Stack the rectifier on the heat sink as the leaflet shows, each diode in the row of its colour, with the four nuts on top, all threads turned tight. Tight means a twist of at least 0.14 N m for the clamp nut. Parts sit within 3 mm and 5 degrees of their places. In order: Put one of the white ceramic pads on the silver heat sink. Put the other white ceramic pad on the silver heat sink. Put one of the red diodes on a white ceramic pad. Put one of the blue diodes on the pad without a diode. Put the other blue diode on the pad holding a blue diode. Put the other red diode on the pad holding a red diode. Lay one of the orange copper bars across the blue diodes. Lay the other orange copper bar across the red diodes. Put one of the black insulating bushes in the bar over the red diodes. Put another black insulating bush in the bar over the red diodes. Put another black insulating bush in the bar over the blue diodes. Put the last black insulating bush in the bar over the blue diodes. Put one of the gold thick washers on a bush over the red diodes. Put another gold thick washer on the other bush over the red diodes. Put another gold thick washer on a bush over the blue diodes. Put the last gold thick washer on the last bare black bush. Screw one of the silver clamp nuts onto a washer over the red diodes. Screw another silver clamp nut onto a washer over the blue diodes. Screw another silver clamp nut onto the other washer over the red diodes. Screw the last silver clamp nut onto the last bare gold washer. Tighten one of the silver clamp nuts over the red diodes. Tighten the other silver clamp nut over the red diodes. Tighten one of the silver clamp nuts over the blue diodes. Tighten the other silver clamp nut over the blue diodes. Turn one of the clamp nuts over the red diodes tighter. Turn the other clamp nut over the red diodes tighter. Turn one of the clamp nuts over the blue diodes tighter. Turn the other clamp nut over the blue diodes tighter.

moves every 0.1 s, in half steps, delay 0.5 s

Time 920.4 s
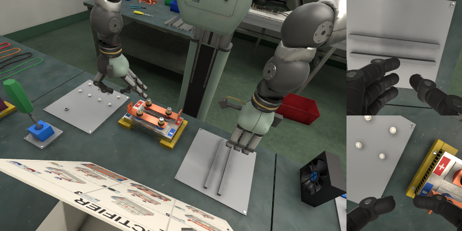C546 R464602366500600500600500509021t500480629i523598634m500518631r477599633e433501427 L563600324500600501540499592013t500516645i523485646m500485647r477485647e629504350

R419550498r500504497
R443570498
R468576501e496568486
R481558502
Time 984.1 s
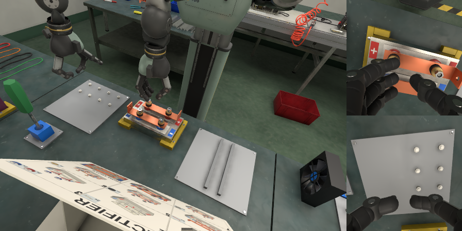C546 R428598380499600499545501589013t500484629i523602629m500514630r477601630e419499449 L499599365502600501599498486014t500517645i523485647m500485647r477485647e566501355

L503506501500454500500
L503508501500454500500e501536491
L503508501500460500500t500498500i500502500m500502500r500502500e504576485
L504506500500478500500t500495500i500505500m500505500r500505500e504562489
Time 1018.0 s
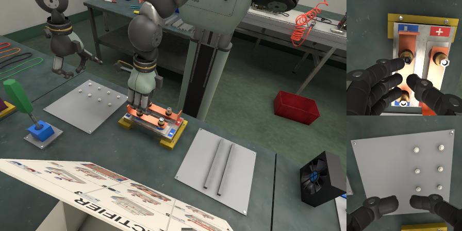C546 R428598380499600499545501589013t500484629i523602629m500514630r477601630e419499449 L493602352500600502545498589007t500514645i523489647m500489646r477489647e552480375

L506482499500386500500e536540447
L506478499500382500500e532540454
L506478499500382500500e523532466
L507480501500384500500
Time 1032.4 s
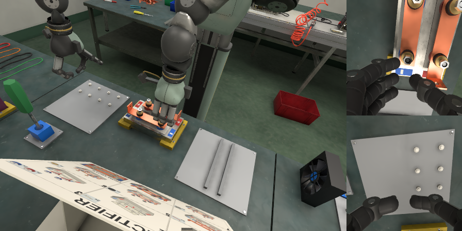C546 R428598380499600499545501589013t500484629i523602629m500514630r477601630e419499449 L512601344500600502539498592013t500516645i523485647m500485647r477485647e568478365

L503496503500384500500
L502498504500382500500
L501498502500380500500
L503500503500384500500
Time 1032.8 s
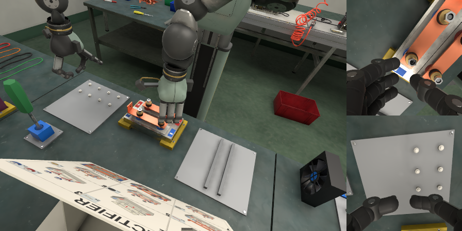C546 R428598380499600499545501589013t500484629i523602629m500514630r477601630e419499449 L512599344499600501477498597014t500517645i523485647m500485647r477485647e574483359

L503500503502384499500
L503498501502386499500e497524493
L503498501500388500500e495514498
L502500504500384500500
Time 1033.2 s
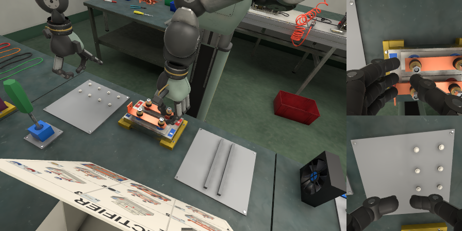C546 R428598380499600499545501589013t500484629i523602629m500514630r477601630e419499449 L512599344498600500410499543014t500517645i523485647m500485647r477485647e580491353

L502500504500382500500
L503498501500382500500e496518495
L502498499500382500500e490500502
L501498502500382500500e491494504
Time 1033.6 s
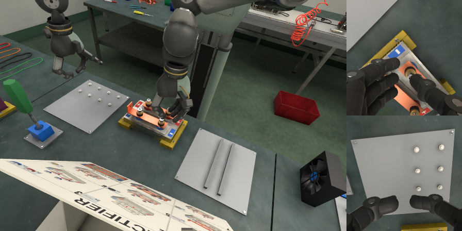C546 R428598380499600499545501589013t500484629i523602629m500514630r477601630e419499449 L512599344499600499409499458014t500517645i523485647m500485647r477485647e581498350

L501498502500380500500e492502501
L503498501500380500500e494506501
L503500501500384500500e494500502
L502498499501382502500e494504501
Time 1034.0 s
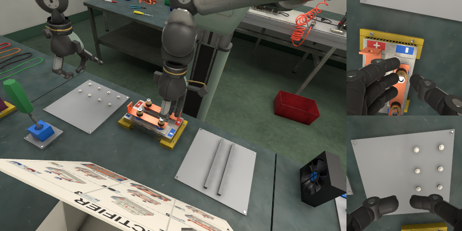C546 R428598380499600499545501589013t500484629i523602629m500514630r477601630e419499450 L512599344501600499474499403014t500517645i523485647m500485647r477485647e582502349

L502498499501382502500e497504499
L503500501500382500500e499506498
L503498501500382500500e499508498
L503498501501382502500e502502499
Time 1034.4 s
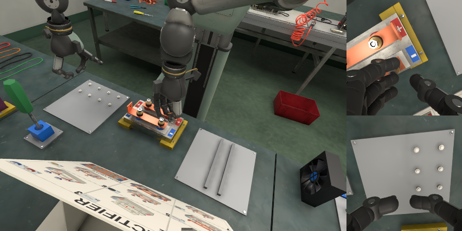C546 R428598380499600499545501589013t500484629i523602629m500514630r477601630e419499449 L512599344502600499551499414014t500517645i523485647m500485647r477485647e580501349

L503498501501384502500
L504504500500382500500
L504516500502382499500e504540489
L504516500500410500500t500496500i500504500m500504500r500504500e502522495
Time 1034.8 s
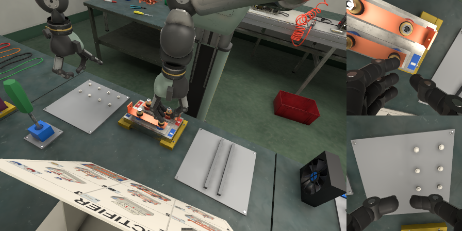C546 R428598380499600499545501589013t500484629i523602629m500514630r477601630e419499449 L511599344501600501600499498014t500517645i523485647m500485647r477485647e580501349

L503508501500456500500t500494500i500505500m500506500r500506500e496506500
Li500505500e496496502
Lt500494500i500506500m500506500r500506500
Lt500494500i500506500m500506500r500506500
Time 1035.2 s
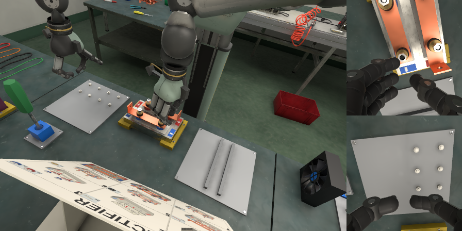C546 R428598380499600499545501589013t500484629i523602629m500514630r477601630e419499450 L512600344500600501565499576014t500517645i523485647m500485647r477485647e582505348

Lt500494500i500505500r500505500
Lt500496498i500502499m500503499r500503499
L503498501498502501500t500492496i500504498m500506497r500505498
L503498501498508501500t500496498i500502499m500504498r500502499
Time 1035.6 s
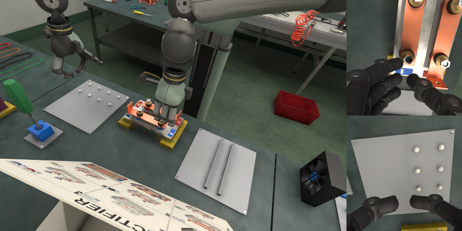C546 R428598380499600499545501589013t500484629i523602629m500514630r477601630e419499450 L512601343500600502539498592005t500512645i523489647m500490647r477489647e582507347

L503498501500534500500t500496499m500505499
L501498502500578500500
L501498502500608500500e487474510
L502498504500616500500m500505498
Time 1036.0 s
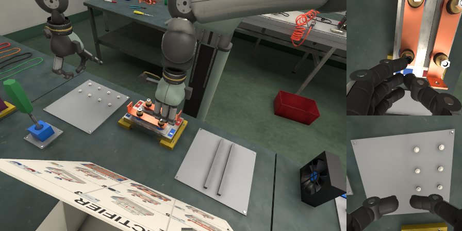C546 R428598380499600499545501589013t500484629i523602629m500514630r477601630e419499449 L512601344500600502539499592000t500508645i523495646m500493648r477495647e582507347

L503498501500618500500t500497499m500504498
L503498503500616500500e486472513
L503498501500618500500
L503498501500618500500
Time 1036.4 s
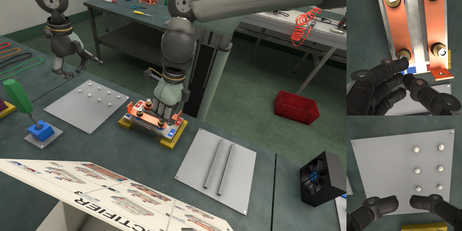C546 R428598380499600499545501589013t500484629i523602629m500514630r477601630e419499449 L511601344500600501565499576000t500507645i523497646m500493648r477497646e582505348

L502498504500618500500e485470515
L502498504499616503500
L503498501499618503500t500498498e486470517
L505500502500616500500
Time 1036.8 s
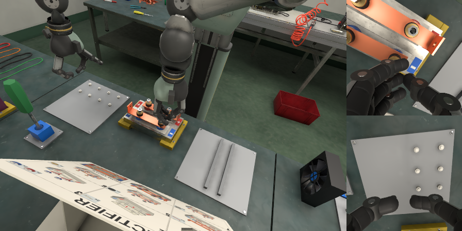C546 R428598380499600499545501589013t500484629i523602629m500514630r477601630e419499450 L512601344501600501599499487000t500507645i523497646m500493648r477497646e579499350

L503498501500614500500
L503498501498616501500t500497498e483474520
L504498500498614501500
L505498502500614500500e491490510
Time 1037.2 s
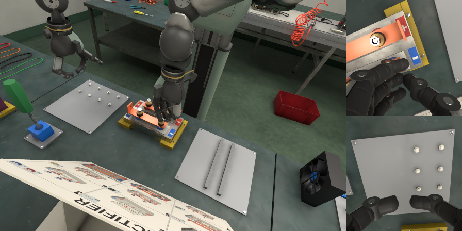C546 R428598380499600499545501589013t500484629i523602629m500514630r477601630e419499449 L511601344501600500551499414000t500507645i523497646m500493648r477497646e577492354

L503498501500612500500t500497499e496500502
L502498499498612501500e498500501
L504498498498612501500
L504498500500612500500e497498503
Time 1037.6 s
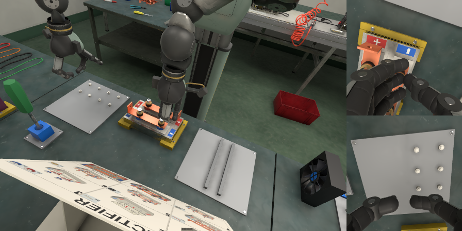C546 R428598380499600499545501589013t500484629i523602629m500514630r477601630e419499449 L512602344501600499467499406000t500507644i523497646m500493648r477497646e574485358

L503498503500612500500e499502498
L503500501498610501500e497502499
L502500499498610501500e497504499
L503498501500610500500e498508496
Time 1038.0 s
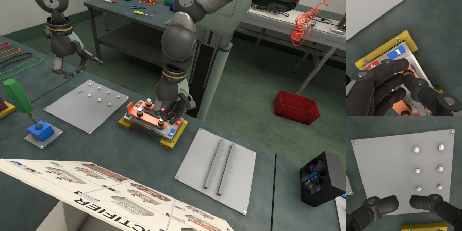C546 R428598380499600499545501589013t500484629i523602629m500514630r477601630e419499449 L512601344499600499407499463000t500507645i523497646m500493648r477497646e573483360

L503498501500612500500e498506496
L503498501500614500500e497506497
L503500501498614501500m500503499
L501498502498614501500t500500499i500498500m500500499r500498500
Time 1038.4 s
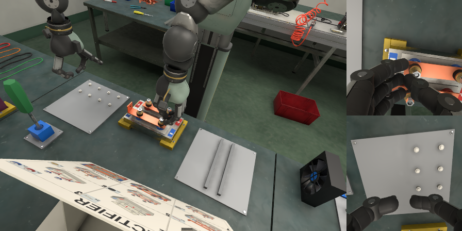C546 R428598380499600499545501589013t500484629i523602629m500514630r477601630e419499449 L512601344499600499407499536000t500507645i523497646m500493648r477497646e573482360

L501496502500612500500t500506500i500493501m500495499r500492501e468478531
L501496502500574500500t500510500i500489501m500492499r500489501
Lm500492500r500490501
L504500500500504500500r500494500
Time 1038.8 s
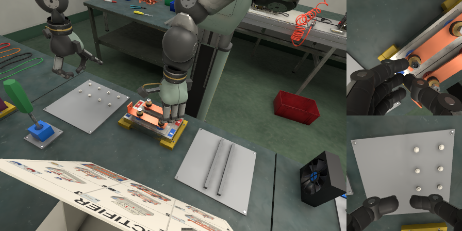C546 R428598380499600499545501589013t500484629i523602629m500514630r477601630e419499449 L512601344499600501475499597000t500507645i523497646m500493648r477497646e573482360

L504500498i500497500
hold
Lt500500501m500501500
hold
